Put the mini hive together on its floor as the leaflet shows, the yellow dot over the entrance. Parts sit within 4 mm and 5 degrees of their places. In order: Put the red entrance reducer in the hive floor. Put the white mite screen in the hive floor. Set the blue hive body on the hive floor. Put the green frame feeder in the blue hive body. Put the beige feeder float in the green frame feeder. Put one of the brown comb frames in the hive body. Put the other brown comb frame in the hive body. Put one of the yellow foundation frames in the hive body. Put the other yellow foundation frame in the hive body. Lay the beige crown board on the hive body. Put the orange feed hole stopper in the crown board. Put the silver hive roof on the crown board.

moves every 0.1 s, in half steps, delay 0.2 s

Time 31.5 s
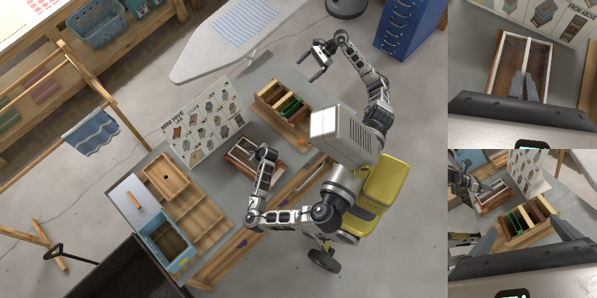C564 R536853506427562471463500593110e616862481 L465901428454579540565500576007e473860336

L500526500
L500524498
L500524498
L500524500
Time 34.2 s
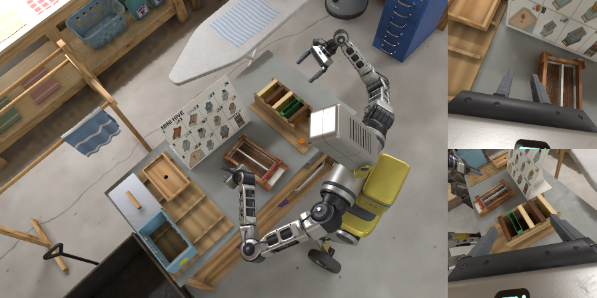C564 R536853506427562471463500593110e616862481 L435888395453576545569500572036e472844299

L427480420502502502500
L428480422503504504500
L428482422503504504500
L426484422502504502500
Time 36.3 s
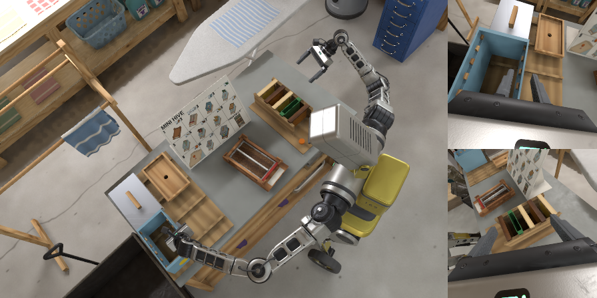C564 R536853506427562471463500593110e616862481 L382877337453571553575500566036e476835286

L493534507
L496530503
L498530500
L500528500
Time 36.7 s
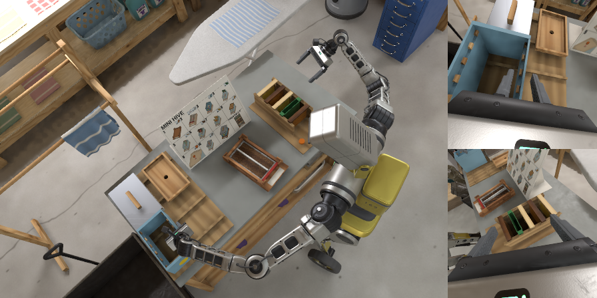C564 R536853506427562471463500593110e616862481 L380885339454571554576500565036e474839290

L500524500
L500514500
L500506500
hold
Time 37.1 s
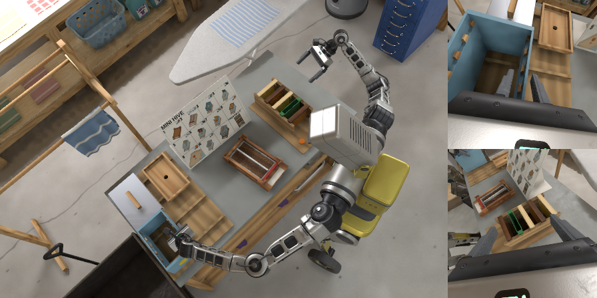C564 R536853506427562471463500593110e616862481 L380890339454571554576500565036e474841291

L500500500500500500464
hold
hold
hold
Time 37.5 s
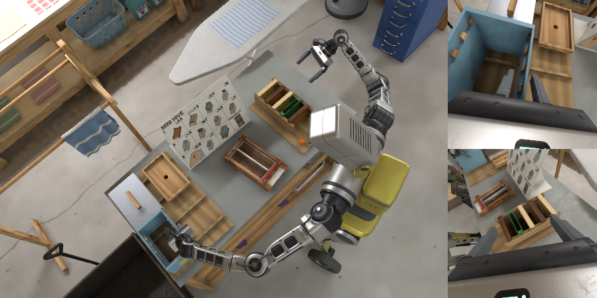C564 R536853506427562471463500593110e616862481 L380891339454571554576500565011e474841291

hold
hold
L502476502
L507454509
L527442530500498502500
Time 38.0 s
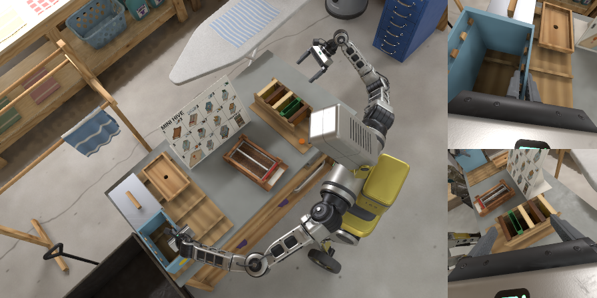C564 R536853506427562471463500593110e616862481 L380891339454571554576500565012e474840291

L552450551e518464459
L567462569500498502500
L572472574500498502500
L577482580500498502500
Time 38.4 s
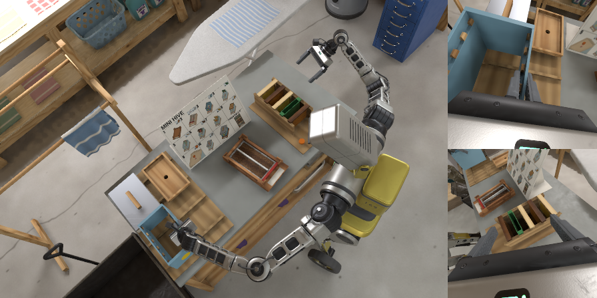C564 R536853506427562471463500593110e616862481 L389880349453571552574500567012e477834284

L576484578
L577488580500498500500
L577490580
L577494580500498502500
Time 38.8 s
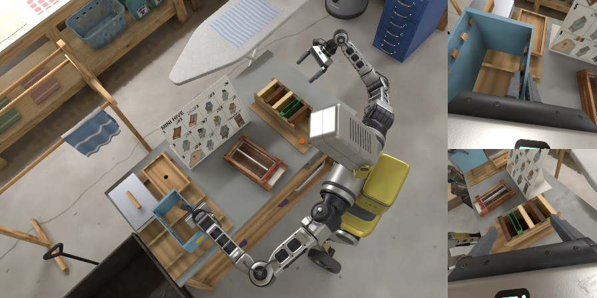C564 R536853506427562471463500593110e616862481 L403877363452571551573500568012e478832282

L576494578500498502500
L577496580
L577496580500498502500
L576498578e475520552
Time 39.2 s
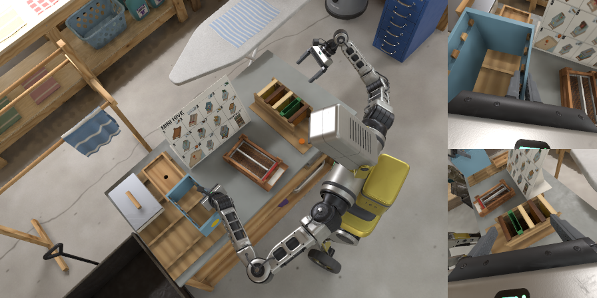C564 R536853506427562471463500593110e616862481 L420876381451571550571500570012e475836288

L576498578500498500500e474520558
L576500578500498500500e474522571
L576502578
L576500578500500502500
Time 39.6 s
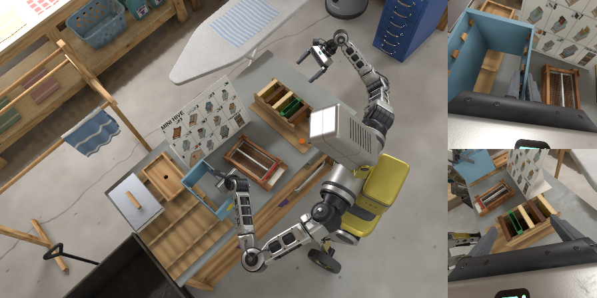C564 R536853506427562471463500593110e616862481 L436876397450571549569499572012e470841301

L576500578498498502500
L576502578498498502500
L577502580500498502500
L576504578e508518606
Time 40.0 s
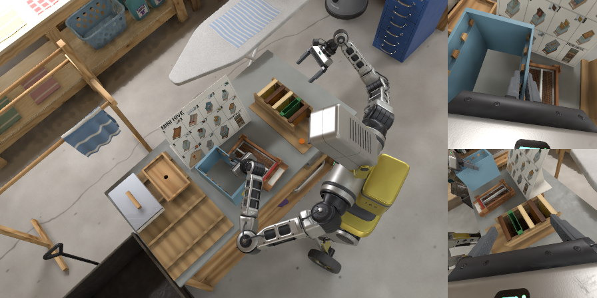C564 R536853506427562471463500593110e616862481 L452877414448571548568500574012e467847321

L576502576498498502500e511510603
L569500569e518508596
L561502560500498500500e522508582
L545502544e515492560
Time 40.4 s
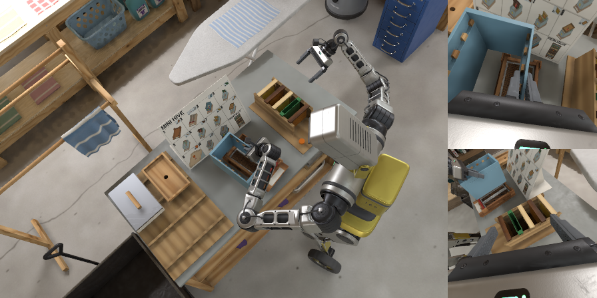C564 R536853506427562471463500593110e616862481 L469878431447571547566500575012e469851343

L528500528e506478544
L514498514e499482520
Le499492508
L500498498498500502500
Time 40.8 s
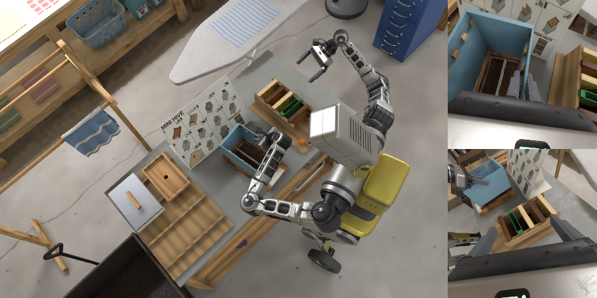C564 R536853506427562471463500593110e616863481 L477879440447571547565499576012e471848352

hold
hold
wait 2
L502510498497498505500
L502520498
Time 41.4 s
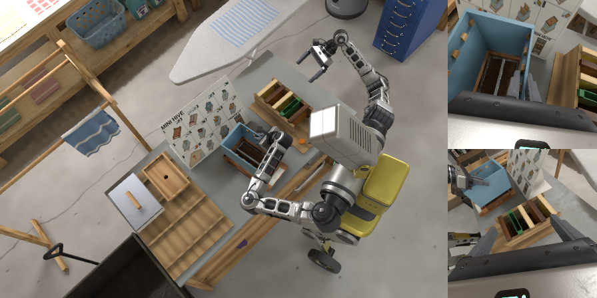C564 R536853506427562471463500593110e616862481 L477879440447571546565500576012e471848352

L502524498e502502502
L502522498496500503500e498494500
L500518498e496490503
L502514500498500502500e496492503
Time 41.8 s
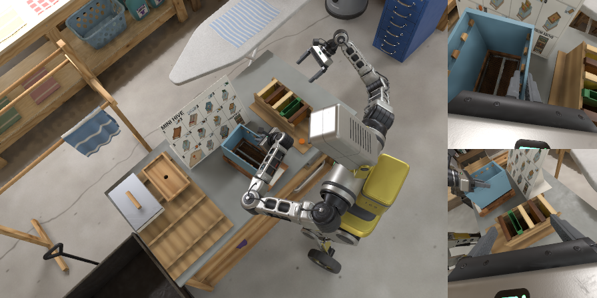C564 R536853506427562471463500593110e616862481 L477883440445571545565501576012e472849352

L500508498e498494500
Le498494500
hold
hold
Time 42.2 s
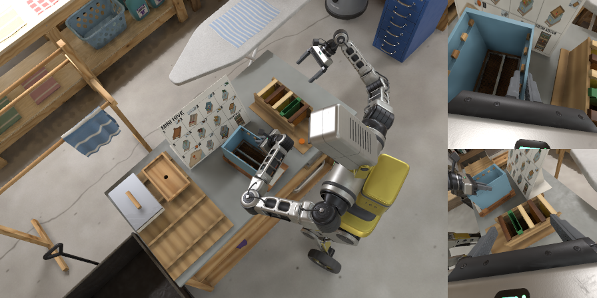C564 R536853506427562471463500593110e616862481 L477886440445570545565502576012e471848352

L500500500500500500510
hold
hold
hold
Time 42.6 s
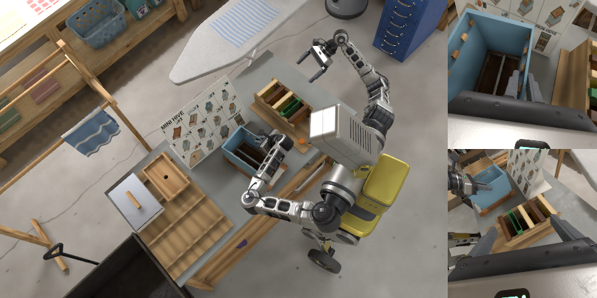C564 R536853506427562471463500593110e616862481 L477886440445570545565501576022e471848352

hold
hold
R492518487500494500460 L500478500
R484538472500488498460 L500452498
R474558459502482498460 L497426492
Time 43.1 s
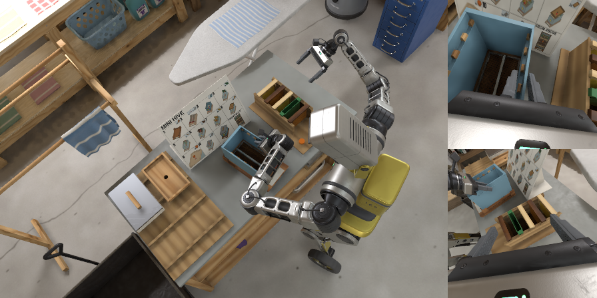C564 R535856504428562469460500592078e616863480 L477883440445570545565502576022e471847352

R468570450502478498460 L491414481
R465578444502476498460 L479422457500504502500
R465576444502476498486 L466440434503506504500
R468568448502478498500e477528481 L457464417505506503500
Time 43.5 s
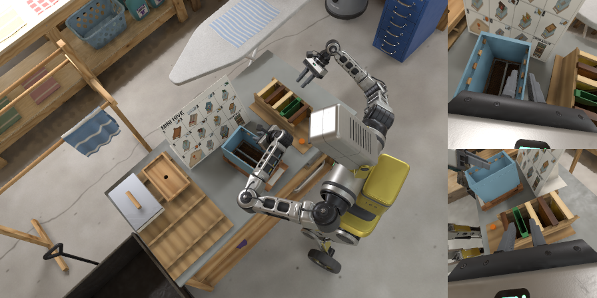C564 R529869495434563460448500585016e614869477 L475868435445570546566502575022e467840349

R473558457502482498500 L457482411504506501500
R481544468502486498500 L456496407502506502500
R487530480502492498500 L456504407502508502500
L454512410502508502500e518488364
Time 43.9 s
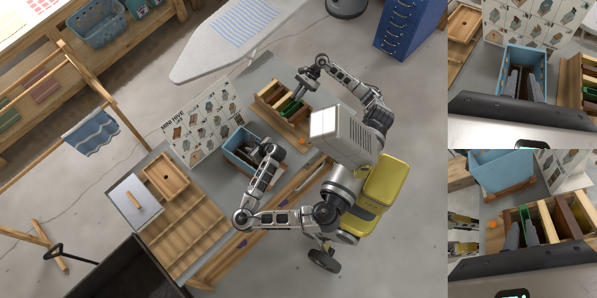C564 R523881486441565452436500577015e610873474 L466863416446568550569501572022e464837325

R500502498 L457516411505506503500e531482368
R502500500500500500500 L462518421504506501500
R500500500 L468516432502504502500
L474514449500504502500
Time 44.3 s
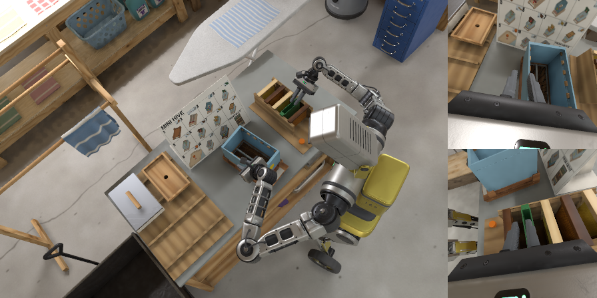C564 R523883484442565451435500576015e609874473 L457866397448565555573500568022e470834297

L483510468
L492506485
L497502494
hold
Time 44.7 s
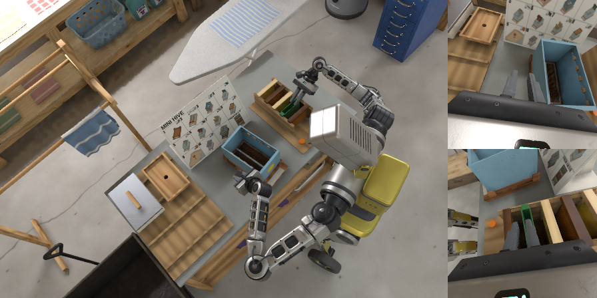C564 R523883484442565451435500576015e609874473 L453868389449565556574501567022e475833287

hold
hold
R493516495
R488532490500498500500
R490536489
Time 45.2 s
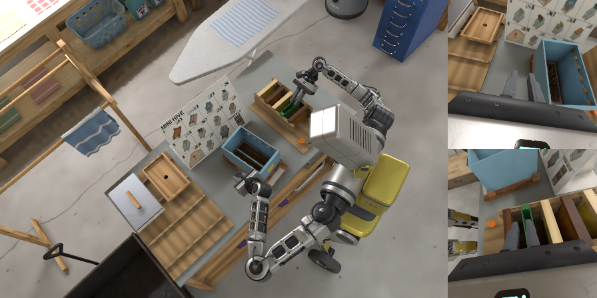C564 R522884484442565451435500576015e609874473 L453868389448565556574501567022e475832286

R493530495
R498528498
R500526498
hold
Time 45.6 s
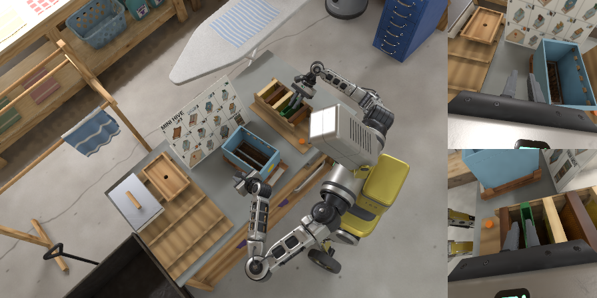C564 R520890483443565450434500576015e609876471 L453868389448565556574501567022e475832286

R500504500
hold
R500500500500500500485
hold
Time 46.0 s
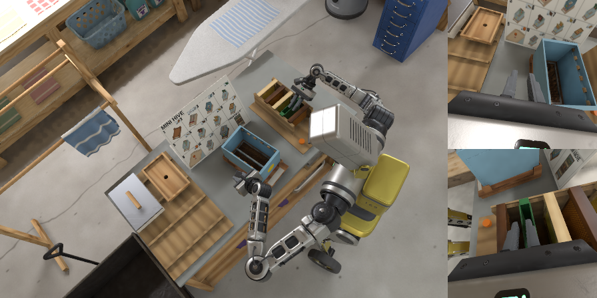C564 R520893483443565450434500576015e609877470 L453868389448565556574501567022e475832286

R500500500
hold
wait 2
R500472500
R500442500e492488513
